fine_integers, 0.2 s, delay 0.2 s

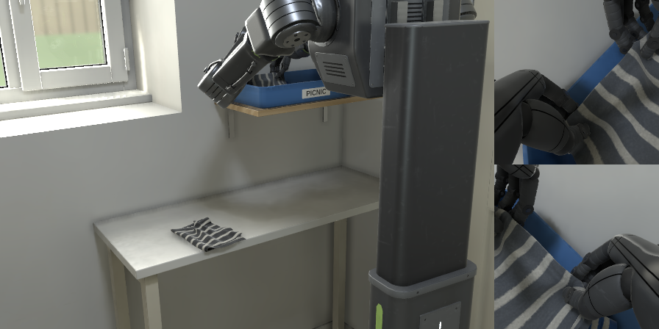R 697 -110 1195, 25 22 -94, 88 35 32, 0, tips 15 38 102, 18 50 105, 3 51 106, -11 47 101, -23 45 92. L 686 0 1189, 28 -14 -95, -93 21 -31, 0, tips 14 -38 102, 17 -51 106, 3 -49 105, -11 -44 102, -23 -45 92. Base. Camera -850 758 1420, 86 -42 -29, -44 -90 -3
69741,-10970,119465,16636,25111,4981,25,1517,3795,10187,1776,5042,10537,273,5118,10555,-1061,4710,10082,-2284,4517,9209,68617,-12,118872,-18361,23382,-4401,0,1379,-3812,10205,1676,-5058,10562,287,-4893,10491,-1088,-4410,10229,-2331,-4513,9175,0,0,0

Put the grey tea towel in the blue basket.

70628,-10898,118581,16816,25329,4588,0,1490,5064,9626,1695,3739,10034,316,4429,10239,-1060,4693,10074,-2276,4513,9209,69395,96,117927,-18553,23505,-3972,0,1471,-5307,9492,1738,-3823,10131,368,-4357,10273,-1089,-4402,10230,-2324,-4508,9176,2,0,0
